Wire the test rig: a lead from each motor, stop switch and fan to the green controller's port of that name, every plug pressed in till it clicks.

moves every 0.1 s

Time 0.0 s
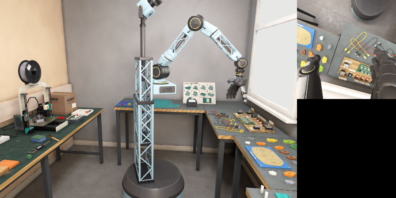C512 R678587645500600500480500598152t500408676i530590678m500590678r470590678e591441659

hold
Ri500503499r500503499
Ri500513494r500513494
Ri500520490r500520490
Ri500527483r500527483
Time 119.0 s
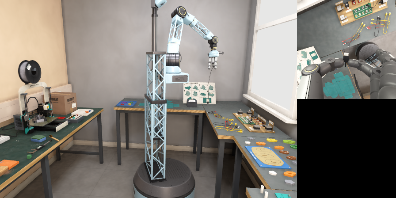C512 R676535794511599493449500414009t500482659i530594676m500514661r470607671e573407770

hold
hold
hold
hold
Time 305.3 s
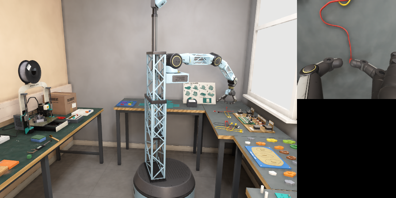C512 R737643832494600505415493552018t500478658i530625657m500519660r470625657e665513768

R482487457504496503500
R480491451505495504500
R478495445505493504500
R475498439504492503500
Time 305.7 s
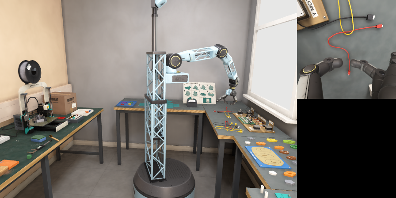C512 R728640810490599510411486543018t500478658i530625657m500519660r470625657e671493749

R473499438503491502500
R474500438501491500500
R474500439499492499500
R474501439498492497500
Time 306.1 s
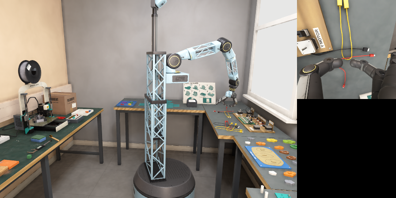C512 R716640784490599511406488531018t500478658i530625657m500519660r470625657e672480730

R474502439496492495500e492470483
R474505441495492495500e491474494
R475510444494494495500e493482502
R480517454494495496500
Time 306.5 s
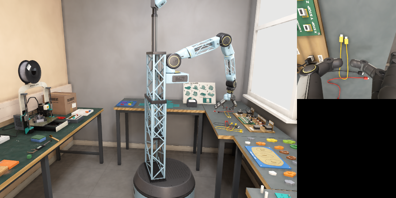C512 R706643758498600503402497522018t500478658i530625657m500519660r470625657e669469725

R488524473496497497500
R495523489
R499514497
R500503499499500500500
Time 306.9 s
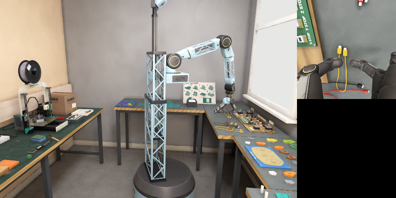C512 R704650753500600501402500520018t500478658i530625657m500519660r470625657e670473728

hold
hold
hold
R503508502499497500500
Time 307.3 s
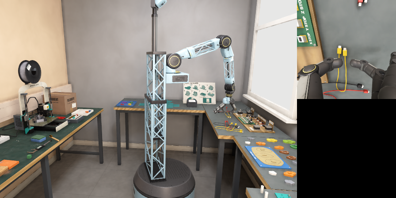C512 R704650753500600501402500519018t500478658i530625657m500519660r470625657e670472729

R505515505499494500500
R504520504
R502518499
R499512493
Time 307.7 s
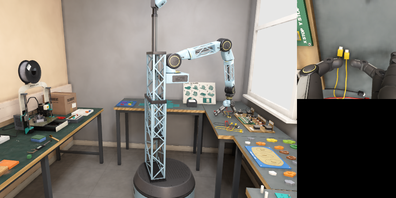C512 R705658754499600500401499514018t500478658i530625657m500519660r470625657e672480730

R499505489
R498502491
R499501496m500500501
hold
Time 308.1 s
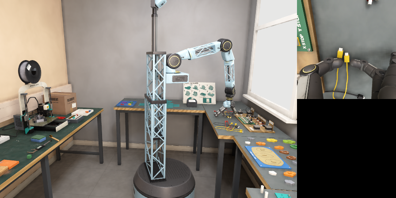C512 R705659751500600500401500514018t500478657i530625657m500520660r470625657e673480729

Rt500501501m500499501
Rt500504501m500495500
Rm500495500
Rt500504500m500494499
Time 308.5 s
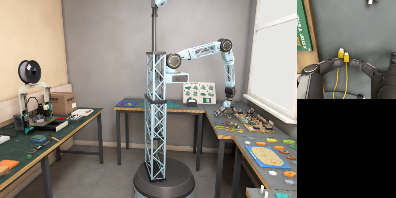C512 R705659751500600500401500514011t500481658i530625657m500516661r470625657e673480729

Rt500504500m500494500
Rt500500499i500499501m500497498
Rt500504498i500495505m500492496r500497503
Rt500507496i500493506m500488493r500493506
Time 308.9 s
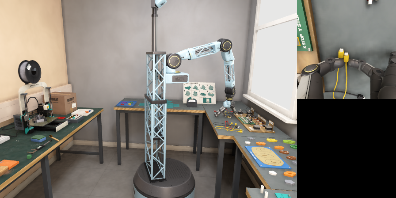C512 R705659751500600500401500514008t500482658i530622659m500513660r470623658e673480729

Rt500504498i500493506m500493496r500491507
Rt500503499i500494505m500495498r500494504
Rr500496503
Ri500499501r500495504
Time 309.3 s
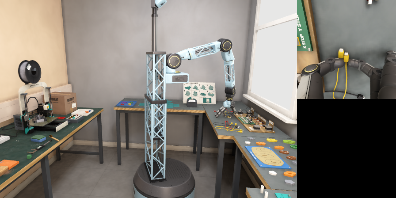C512 R705659751500600500401500514008t500482658i530617664m500513660r470616664e673480729

R500500500i500501499r500496503
R500497500
R500493500
R500485500
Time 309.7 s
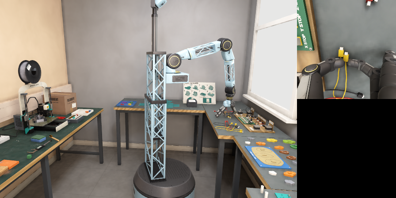C512 R705657751500600500401500514007t500482658i530615665m500513660r470613666e672479728

R500478500t500504498i500502498m500494497r500498501
R500484500i500501499m500493497r500497502
Rt500505498i500501499m500492496r500496503
Rt500506497i500502499r500495503
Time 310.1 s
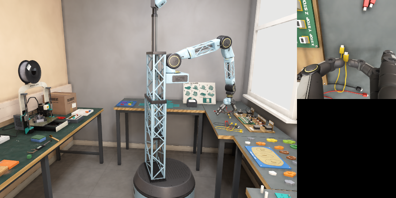C512 R705652751500600500401500514007t500482658i530612667m500513660r470610669e671474727

R500500500i500501499m500491495r500495503
Rt500507497i500501499m500490495r500495503
Rt500507496i500498501m500489494r500495503
R498499502t500508496i500495503m500488494r500495503
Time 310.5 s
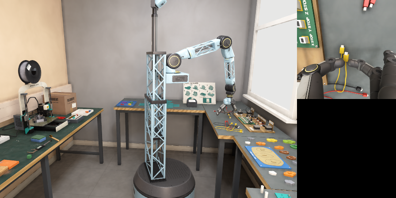C512 R705652751500600500401500514007t500483658i530612667m500513660r470603672e671474727

R488494508501504502500i500493504m500487493r500495502
R477487514501508505500i500492505r500495502
R468482520501514509500t500509495i500492505r500495502
R464479524500519513500i500493504
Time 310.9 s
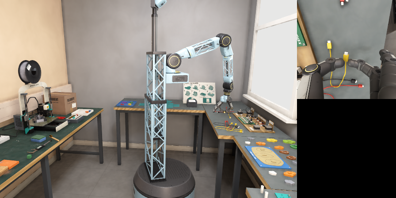C512 R694646758491600502405491530007t500483658i530602673m500513661r470597675e669470727

R462479528499523515500e496490499
R464479531499526515500e496493504
R468481537497528516500i500498501r500498501
R473484542495529516500
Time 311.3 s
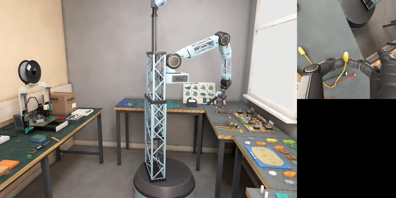C512 R679637772471596505427474564007t500483658i530599675m500513661r470596676e667466729

R480488546493530516500
R485490549491531515500
R491492551489532514500
R495494551487532512500
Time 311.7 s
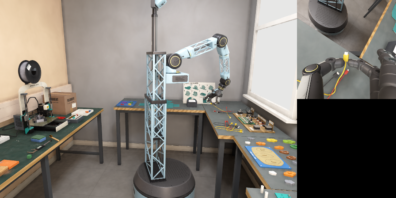C512 R673633793456589509470476593007t500483658i530598675m500513661r470595676e666469742

R499496550486531510500
R503498549485531508500
R509499548484531505500
R515501546483531503500e485516546
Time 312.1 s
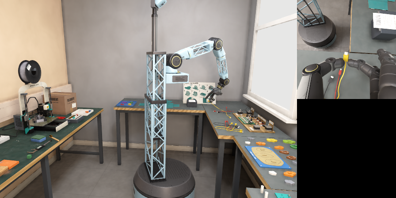C512 R675632814451587509518499598007t500483658i530598675m500513661r470595676e662476760

R521502545483531501500
R525504543483531499500
R528506540484531497500
R530506540484531495500
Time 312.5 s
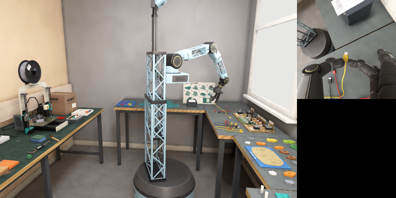C512 R686634832457590508560522577007t500483658i530598675m500513661r470595676e655485778

R532507540485531492500
R533509539486531490500
R534512536488530488500
R537514533489529487500
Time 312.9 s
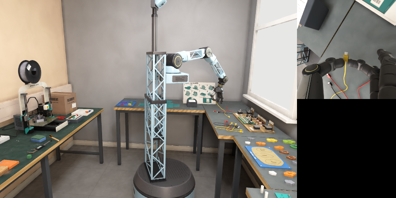C512 R700638849473596505590524538007t500483658i530598675m500513661r470595676e647497792

R539517530491528486500
R539521525493526486500
R533526508495523486500
R525532492496519486500
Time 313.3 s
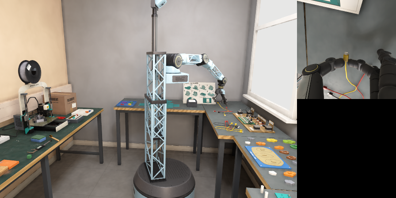C512 R715648857492600501600508500007t500483658i530598675m500513661r470595676e641515800

R514533488498513489500
R506531490500507494500t500506496i500499500m500490494
R503519494t500502499m500496498
Rt500499500i500501500m500501500
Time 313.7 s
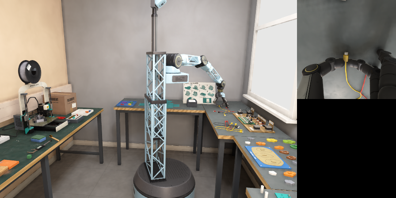C512 R718657855501600500600499491007t500482659i530598675m500513661r470596675e639520802

R500507496500500501500i500501500
Rt500499500m500502500
Rt500498500
Rt500496500m500503500
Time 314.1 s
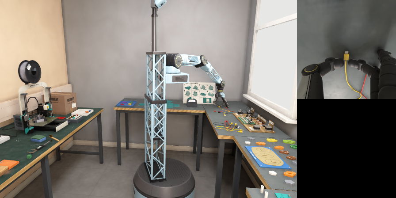C512 R718657854503600500600497491010t500481658i530598675m500514661r470596676e638519803

Rt500493500i500506497m500507500r500506497
Rt500496500i500517489r500515492
Ri500519488r500519490
Ri500518487r500525482
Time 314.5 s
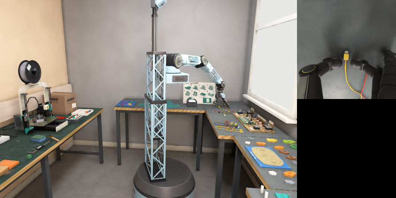C512 R718659854501600500600499491021t500477658i530616665m500521661r470612667e639520802

Ri500512490r500520484
Rm500500499r500511491
Ri500505496r500502498
Ri500503497r500498502
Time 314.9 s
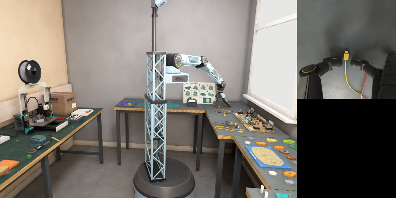C512 R718659854500600500600500491021t500476658i530622659m500521660r470626656e640521801

R501495500i500504496
R500489500i500502498
R500482500
R500477499
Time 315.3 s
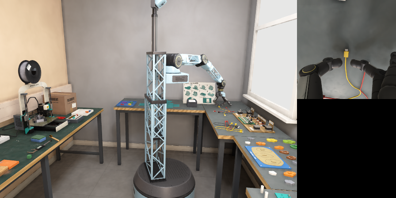C512 R718653854500600500600500491021t500476658i530625657m500521660r470625657e639517802

R500476499e496479504
R500479500
R499488501
R500496499
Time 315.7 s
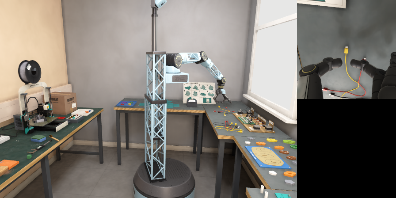C512 R718646854500600500600500491021t500476658i530625657m500521660r470625657e638509803

hold
hold
R496496487500496502500t500502499m500499500
R493492471501491504500i500499501m500497499r500499501
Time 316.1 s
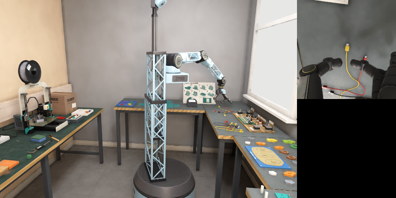C512 R717645850498600500600502495020t500477658i530625657m500520660r470625657e638507802

R490491455505485507500i500500501m500499500r500499500
R487493446508480509500t500502499i500499501m500498499r500499501
R487496447510478510500t500501500i500500499m500500501r500501499
R488498453512478510500r500504496
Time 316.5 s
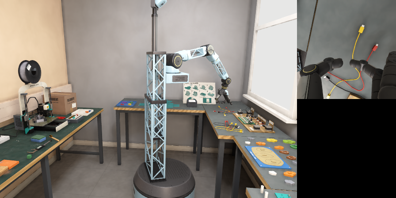C512 R711643829485598510596512525017t500478657i530622660m500519660r470623659e650491787

R489500457514480510500i500504497m500501501r500503498e534490447
R491500461516482509500r500503497e531495446
R491501464517484508500i500504497r500501499e531501443
R492500463518485507500i500501499r500501499e529505442
